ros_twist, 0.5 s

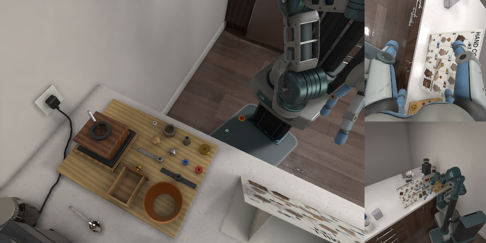R 298 281 1203, 22 45 -86, 97 -17 16, 160, tips 0 -93 158, 93 0 158, 0 93 158, -93 0 158. Base. Camera 820 206 1699, -33 -38 -87, -76 65 1

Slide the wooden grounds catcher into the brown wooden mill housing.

twist: {linear: {x: 0.000, y: 0.000, z: 0.000}, angular: {x: 0.00, y: 0.00, z: 0.00}}
gripper: {position: 0.160}
thumb: {thumb_x: 0.000, thumb_y: 0.000, thumb_z: 0.000}
index: {index_x: 0.000, index_y: 0.000, index_z: 0.000}
middle: {middle_x: 0.000, middle_y: 0.000, middle_z: 0.000}
ring: {ring_x: 0.000, ring_y: 0.000, ring_z: 0.000}
cmd_vel: {linear: {x: -0.021, y: 0.001}, angular: {z: -0.131}}
